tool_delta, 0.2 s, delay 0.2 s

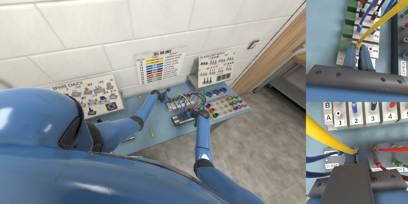R 285 789 439, -23 81 54, 92 0 39, 11. L 168 792 570, 67 71 22, 32 -1 -95, 12. Base. Head 22 55. Camera 1733, 0 82 57, 100 0 0

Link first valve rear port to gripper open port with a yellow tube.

R498501504500500500490 L499500511500500500488 B500500500 E500500
